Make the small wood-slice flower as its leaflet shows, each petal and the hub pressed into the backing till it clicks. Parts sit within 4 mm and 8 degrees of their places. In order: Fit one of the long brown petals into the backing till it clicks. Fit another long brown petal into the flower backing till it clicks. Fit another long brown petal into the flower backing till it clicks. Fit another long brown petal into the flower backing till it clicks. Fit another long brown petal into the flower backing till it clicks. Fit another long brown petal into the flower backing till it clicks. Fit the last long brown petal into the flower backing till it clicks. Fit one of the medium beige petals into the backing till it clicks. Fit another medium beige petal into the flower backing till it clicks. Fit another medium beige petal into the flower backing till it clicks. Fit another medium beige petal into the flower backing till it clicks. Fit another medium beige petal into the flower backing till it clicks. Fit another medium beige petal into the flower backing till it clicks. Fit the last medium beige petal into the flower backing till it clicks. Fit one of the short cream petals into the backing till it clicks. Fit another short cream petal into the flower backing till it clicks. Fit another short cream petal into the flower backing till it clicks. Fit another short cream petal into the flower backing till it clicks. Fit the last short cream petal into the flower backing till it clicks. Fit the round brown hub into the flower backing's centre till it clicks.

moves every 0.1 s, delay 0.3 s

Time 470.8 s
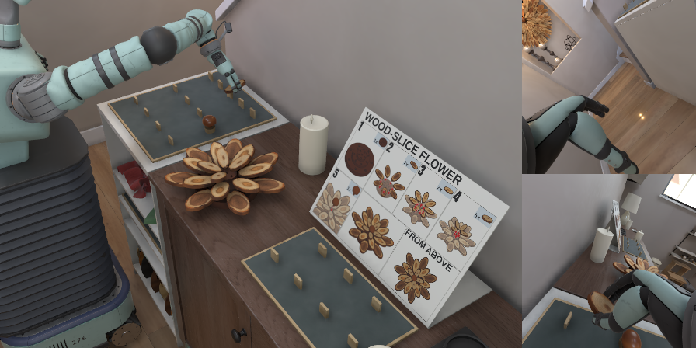C538 R480712625537592514526505403025t513518604i518556605m503557605e437654572 L290750724501600500414501448081t513510603i518411604m503410605e226707654

R500500449502518498500
R500500448502519498500
R500500449502519497500
R500500449502518497500
R500500449501518497500
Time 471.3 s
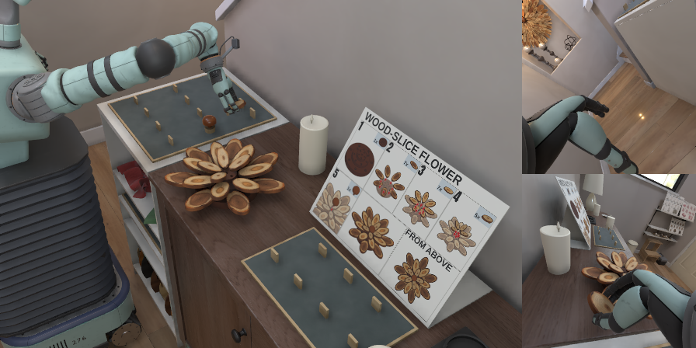C538 R480713597544589506492511401025t513518604i518556605m503557605e437652551 L290750724501600500414501448081t513510603i518411604m503410605e226707654

R500499449501519497500
R500499450501518497500
R500500451501518496500
R500501452500518496500
R500505457500516497500
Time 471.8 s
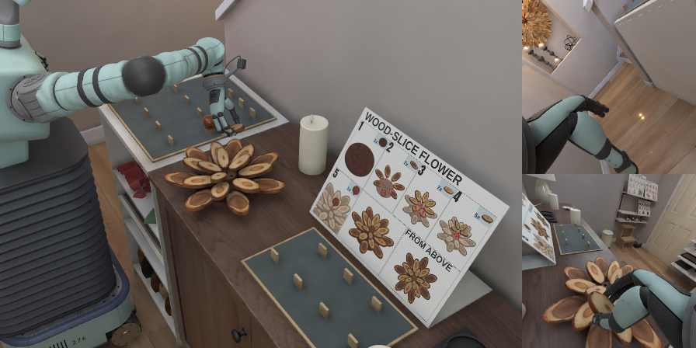C538 R480713569550586493459516410025t513518604i518556605m503557605e432653532 L290750724501600500414501448081t513510603i518411604m503410605e226707654

R500510466500512497500
R500514480500507498500
R500515493
R499509499
hold
